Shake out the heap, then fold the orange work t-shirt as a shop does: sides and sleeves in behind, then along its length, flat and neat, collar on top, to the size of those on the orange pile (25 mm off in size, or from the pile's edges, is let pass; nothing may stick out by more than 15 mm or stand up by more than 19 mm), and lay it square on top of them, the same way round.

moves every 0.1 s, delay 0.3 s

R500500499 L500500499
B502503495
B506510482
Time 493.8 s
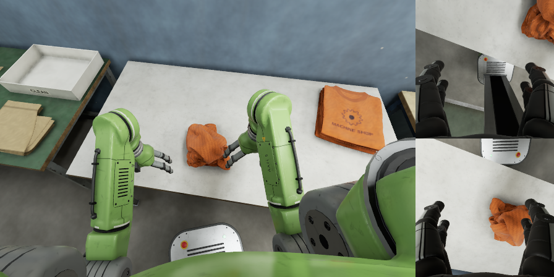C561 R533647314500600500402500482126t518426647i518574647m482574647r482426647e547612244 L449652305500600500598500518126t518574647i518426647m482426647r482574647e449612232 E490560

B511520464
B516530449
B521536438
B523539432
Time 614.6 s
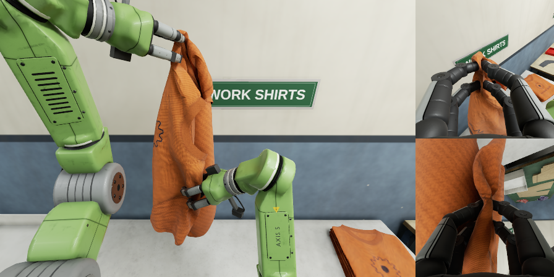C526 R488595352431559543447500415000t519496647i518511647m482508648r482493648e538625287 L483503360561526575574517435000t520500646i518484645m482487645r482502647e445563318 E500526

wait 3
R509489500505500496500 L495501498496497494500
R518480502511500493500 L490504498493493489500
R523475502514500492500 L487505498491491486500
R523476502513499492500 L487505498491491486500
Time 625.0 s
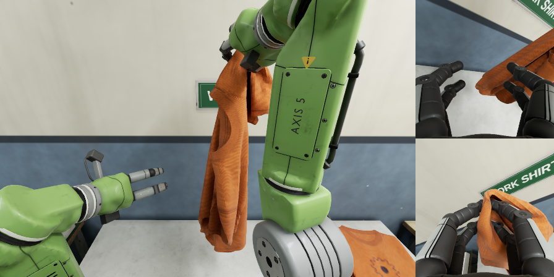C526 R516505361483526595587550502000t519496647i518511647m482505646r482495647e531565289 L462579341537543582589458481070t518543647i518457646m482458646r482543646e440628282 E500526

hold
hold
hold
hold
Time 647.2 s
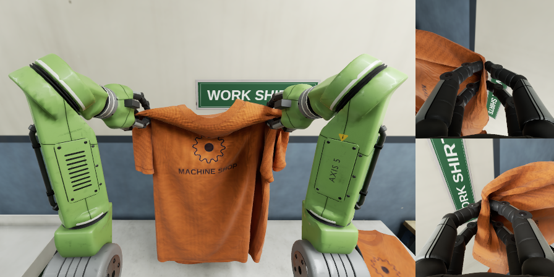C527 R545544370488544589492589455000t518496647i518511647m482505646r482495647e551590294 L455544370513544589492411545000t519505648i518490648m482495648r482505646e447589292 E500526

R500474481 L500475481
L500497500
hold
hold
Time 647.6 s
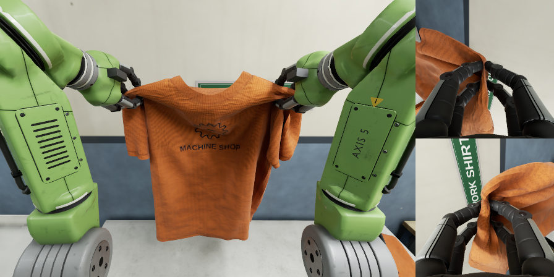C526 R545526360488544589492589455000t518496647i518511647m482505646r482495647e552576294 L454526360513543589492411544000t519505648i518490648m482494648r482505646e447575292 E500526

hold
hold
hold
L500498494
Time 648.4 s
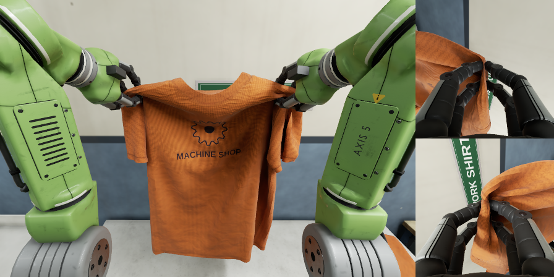C526 R545526360488544589492589455000t518496647i518511647m482505646r482495647e552575293 L454526360513544589492411545000t519505648i518490648m482495648r482505646e447574291 E500526

hold
hold
hold
hold
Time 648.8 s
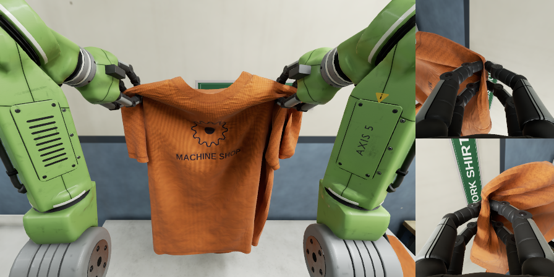C527 R545526359488544589492589455000t518496647i518511647m482505646r482495647e552574291 L455526359513544589492411545000t519505648i518490648m482494648r482505646e447574290 E500526

hold
hold
hold
B500500503
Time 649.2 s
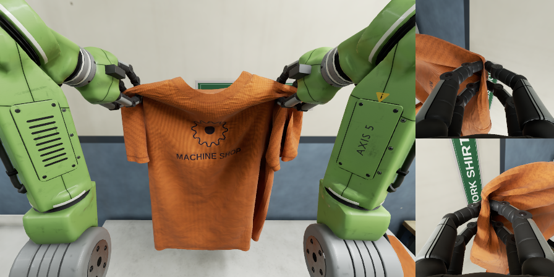C526 R545526359488544589492589455000t518496647i518511647m482505646r482495647e552574292 L454526359513544589492411545000t519505648i518490648m482494648r482505646e447574290 E500526

B500500511
B499499522
B498499534
L498499498 B497498545
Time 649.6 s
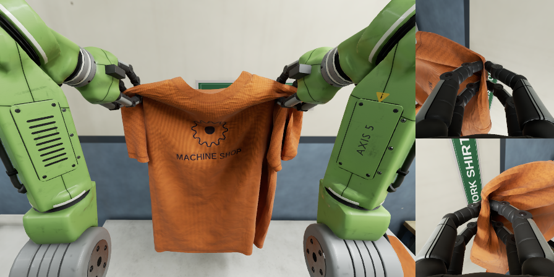C526 R545526359488544589492589455000t518496647i518511647m482505646r482495647e552574291 L454526359512544589492411545000t519505648i518490648m482494648r482505646e447574290 E500526

B497498555
R498499497 B497498562
B497498569
B496497575
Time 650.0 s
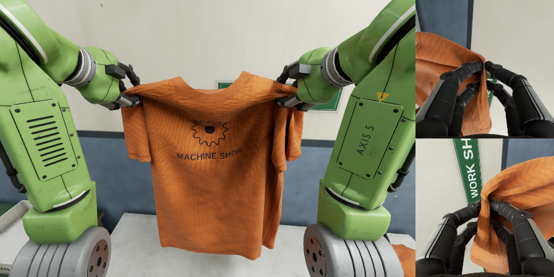C527 R545526359488544589492589455000t518496647i518511647m482505646r482495647e553574291 L454526359512544589492411545000t519505648i518490648m482495648r482505646e448574291 E500526

B496497580
B496497582
B496497582
B496497581
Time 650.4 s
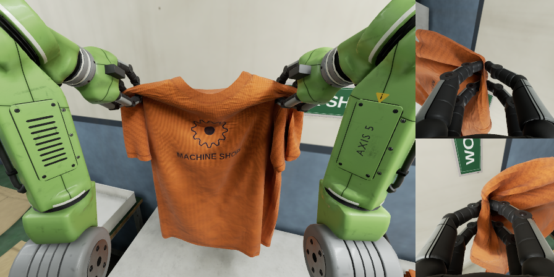C527 R545526359488544589492589455000t518496647i518511647m482505646r482495647e554574290 L454526359513544589492411545000t518505648i518490648m482495648r482505646e449574292 E500526

B496497580
B496497575
B496498569
R501499498 B497498562
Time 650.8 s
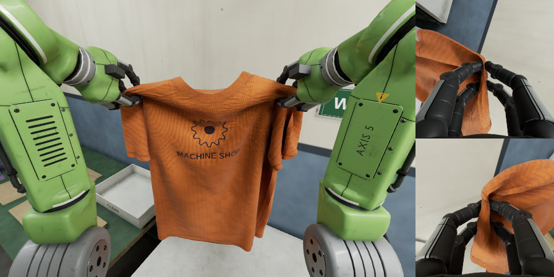C526 R545526359488544589492589455000t518496647i518511647m482505646r482495647e554574290 L454526359513544589492411545000t518505648i518490648m482494648r482505646e449574292 E500526

B498498553
B498498543
B498499533
B499499522
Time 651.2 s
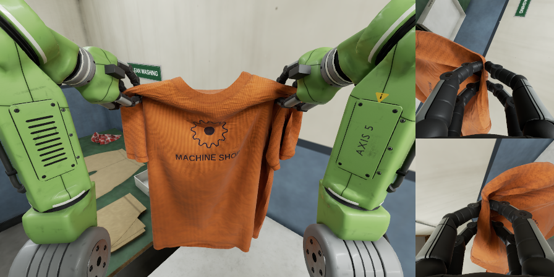C526 R545526359488544589492589455000t518496647i518511647m482505646r482495648e553574291 L454526359513544589492411545000t518505648i518490648m482494648r482505646e449574291 E500526

B500500510
hold
hold
hold
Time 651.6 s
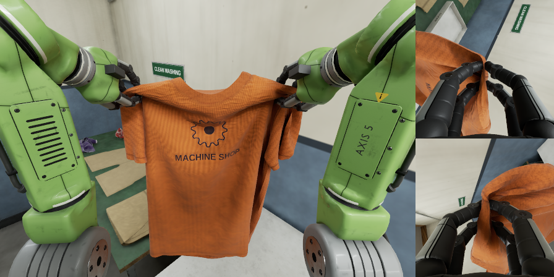C526 R545526359488544589492589455000t518496647i518511647m482505646r482495648e552574292 L454526359513544589492411545000t518505648i518490648m482494648r482505646e448574290 E500526

hold
hold
hold
hold
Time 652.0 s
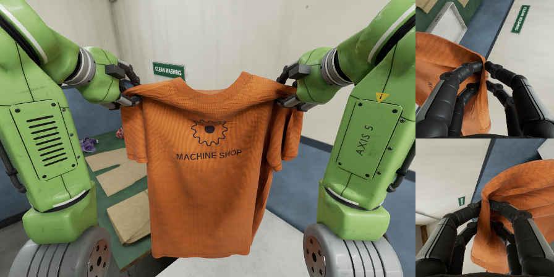C526 R545526359488544589492589455000t518496647i518511647m482505646r482495648e552574292 L454526359513544589492411545000t518505648i518490648m482494648r482505646e447574290 E500526

E500510
E500534
E500561
E500577
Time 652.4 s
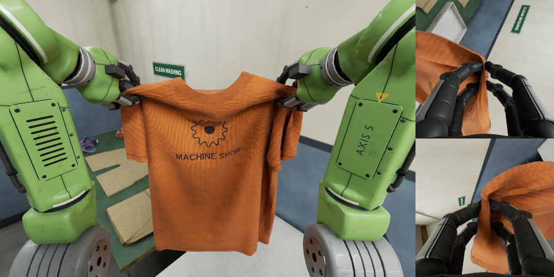C527 R545526359488544589492589455000t518496647i518511647m482505646r482495648e552574292 L454526359513544589492411545000t518505648i518490648m482494648r482505646e447574290 E500526

E500569
hold
hold
hold
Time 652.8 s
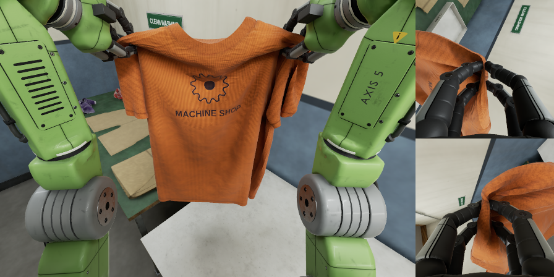C540 R545520360488544589492589455000t518496647i518511647m482505646r482495648e552568293 L454520361512544589492411545000t518505648i518490648m482494648r482505646e447568292 E500539

hold
hold
hold
hold
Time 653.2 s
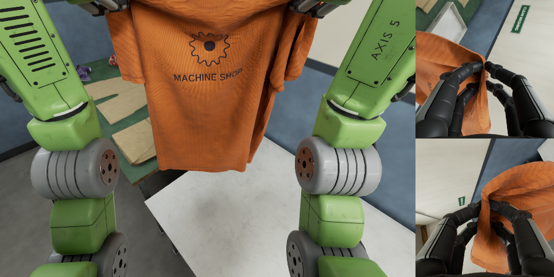C546 R545517362488544589492589455000t518496647i518511647m482505646r482495648e552566294 L454517362512544589492411545000t518505648i518490648m482494648r482505646e447565293 E500546

hold
hold
hold
R500500500 L500500498
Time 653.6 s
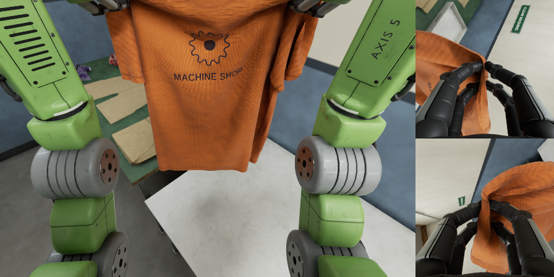C546 R545517362488544589492589455000t518496647i518511647m482505646r482495648e552566294 L454517362512544589492411545000t518505648i518490648m482494648r482505646e447565293 E500546

R498503509501498497500 L502503499500497499500
R495507519501496494500 L504507499500493499500
R494509525501495493500 L506509499500492499500
R495509526501495493500 L506509499501492499500
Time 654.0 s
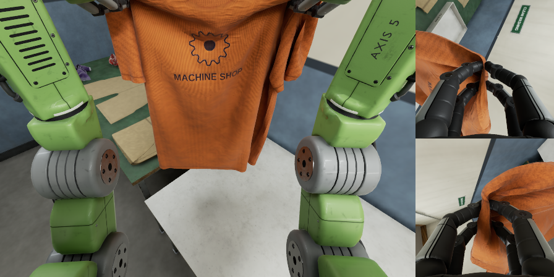C546 R545517362488544589492589455000t518496647i518511647m482505646r482495648e552566295 L454517362512544589492411545000t518505648i518490648m482494648r482505646e447565293 E500546

R495509525501495493500 L506509499501492499500e516512501
R494509524502495493500e499504507 L505510498500491498500e516511503
R494509524502495493500 L505510498500491498500
R494509524502495493500 L505508498500492499500
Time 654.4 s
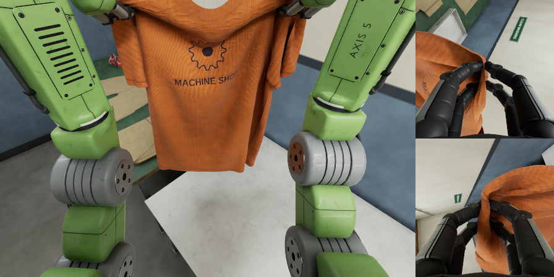C546 R542521373486545588504589455000t518496647i518511647m482505646r482495648e551568300 L456521362503543590485411543000t518505648i518490648m482494648r482505646e453569291 E500546

R494509524502495493500 L505509498500492499500
R495509524502495493500 L504509499500492499500
R494509524501495493500 L505510499500491498500
R494509525501495493500 L505509499500491498500
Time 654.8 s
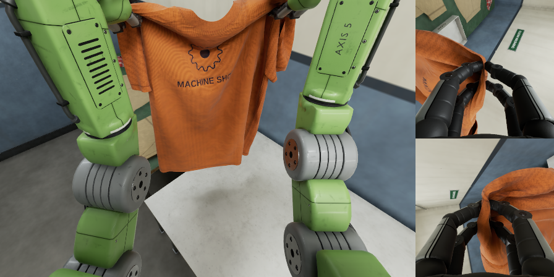C546 R540525384485545588517589458000t518496647i518511647m482505646r482495648e549569303 L458525362493543590478411541000t518505648i518490648m482494648r482505646e459572291 E500546

R494509525502495493500 L505509499500492499500
R494509524502495493500e498504513 L504509499500492499500e507505499
R494509524502495493500e499503508 L505509499501492499500e512509498
R494508524502495493500e498499509 L505509499501491499500
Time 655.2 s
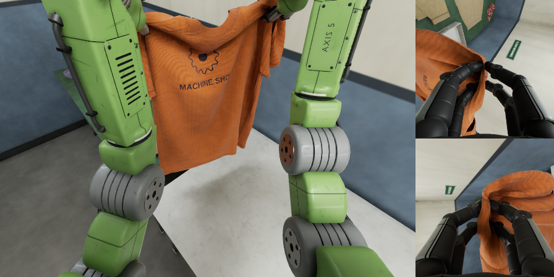C546 R538529395483546587528587460000t519496647i518511647m482505646r482495648e548570306 L460529362483543588471412538000t518505648i518490648m482494648r482505646e465576290 E500546

R495508524501495493500e498497509 L505510498500491498500
R495509524501495493500e498497510 L504509498500492498500
R494509525502495493500 L504509499500492499500
R494509524502495493500 L505510499500492499500
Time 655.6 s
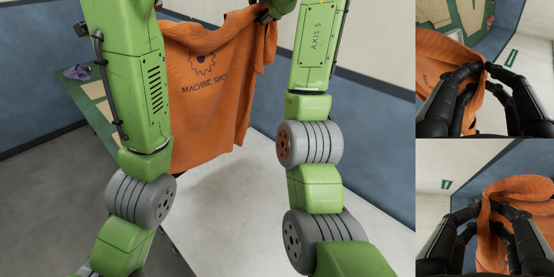C546 R535533406481546587540584464000t519496647i518511647m482505646r482495647e548570310 L462533363473543586466412533000t518505648i518490648m482494648r482505646e470579288 E500546

R495510521502495493500 L505511499500492499500
R496512517502496494500 L505512498501492499500
R499515510501497496500 L505515496
R501517503500499498500 L505518494500498499500
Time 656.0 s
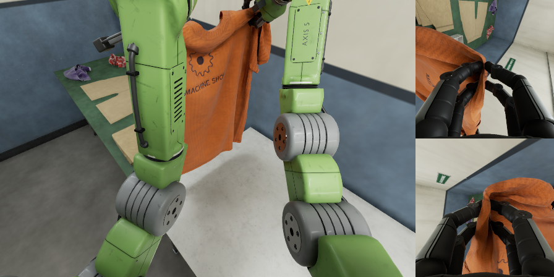C546 R533538417479547586551580468000t519496647i518511647m482505646r482495647e547568314 L464538363464544582460413529000t518505648i518490648m482494648r482505646e474583287 E500546

R503520496499500499500 L504521492
R504521493499500499500 L504522492
R505522492499500499500 L505523492
R506523492498500499500 L505524492
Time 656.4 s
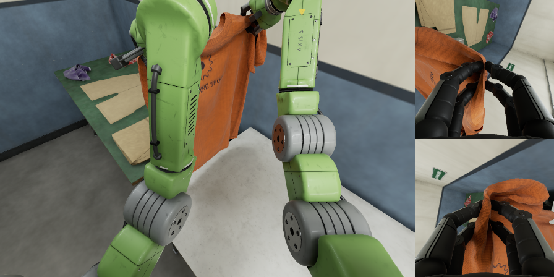C546 R533545421479548585555578470000t519497647i518511647m482505646r482495647e547570315 L466545361459544580458413526000t518505648i518490648m482494648r482505646e476588285 E500546

R507524491 L506524491499500500500
R508524490497500499500 L507524490498500499500
R508525489497500499500 L508524489498500499500
R508523488497500499500 L508524489498500499500
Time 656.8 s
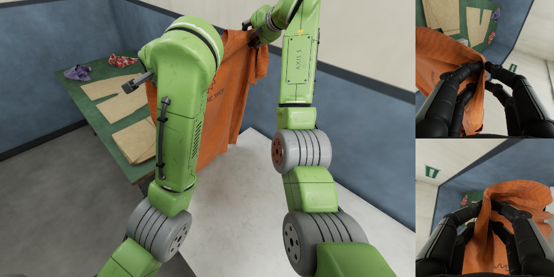C546 R536555419480550584556576468000t519497647i518511647m482505646r482495648e548579313 L468556359460544580458413526000t518505648i518490648m482494648r482504646e476596281 E500546

R508524488497500499500 L508524489498500499500
R508523489497500499500 L508525489497500498500
R508524490497500499500 L508525488
R508525489497499499500 L508524489498500499500
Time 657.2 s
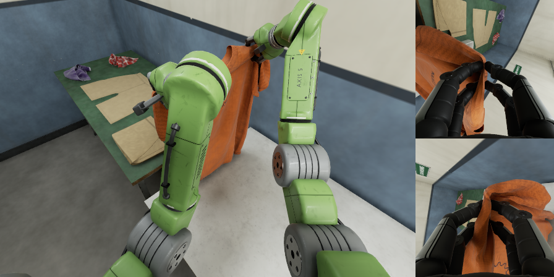C546 R539566415480553582557575465000t519497647i518511647m482505646r482495648e550587310 L471566355460546579457414528000t518505648i518490648m482494648r482504646e476604275 E500546

R508524489497499499500 L508523489497499499500
R508523489497500499500 L508523489497499498500
R508522489497500499500 L509524489497500498500
R508523489497500499500 L508524489497500499500
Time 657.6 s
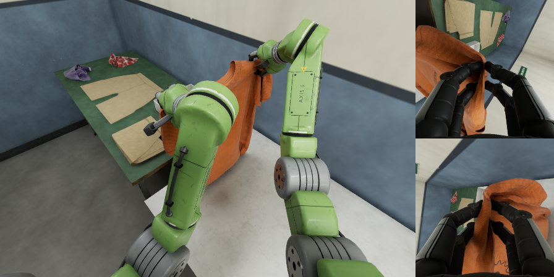C546 R543577411480557580558572463000t519497647i518511647m482505646r482495648e552595307 L475576351461550578455416531000t518505648i518490648m482494648r482504646e475610270 E500546

R508522489497500499500 L508522488497500499500
R508523489496500499500 L508523488497500498500
R508522489497500499500 L508523489497500498500
R508521490497500499500 L507521490497500498500
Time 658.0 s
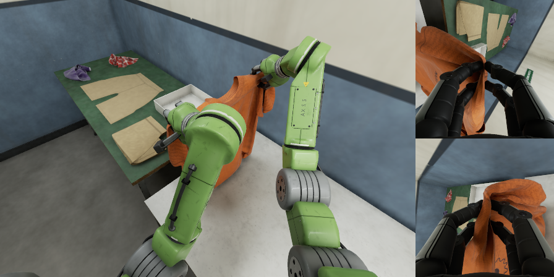C546 R547587407481560577558570459000t519497647i518511647m482505646r482495648e553601303 L479587347462553575454418534000t518505648i518490648m482494648r482505646e473615266 E500546

R505513493 L504513493
hold
hold
L499499499
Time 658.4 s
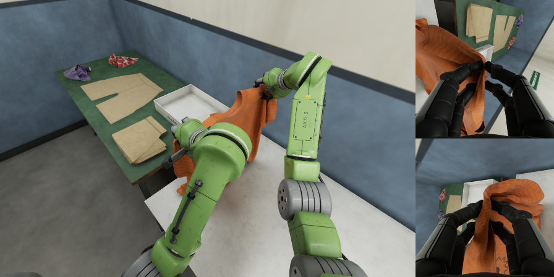C546 R550596403482564575559568456000t519497647i518511647m482505646r482495648e555607299 L482596343463557573452421538000t518505648i518490648m482494648r482505646e472619261 E500546

hold
hold
R499499499 L499499499
R499500501 L499500501
